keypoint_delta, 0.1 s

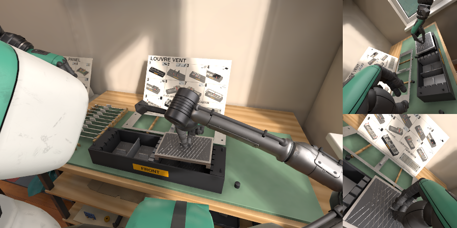R 38 369 432, 2 100 5, 28 -6 96, 0, tips 14 40 125, 24 54 126, 6 55 125, -10 43 56, -22 42 51. L -347 233 542, 20 98 2, -97 20 -13, 14, tips 15 -32 124, 24 -61 126, 7 -61 125, -10 -40 66, -21 -39 59. Base. Camera 499, -1 52 85, 100 1 0

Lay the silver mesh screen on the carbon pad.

R501501498497501503497501503t502516494i498491496m500494497r500500500l500500500 L500500500495501499504500500t500500500i500500500m500500500r500499499l500500500 B500500500
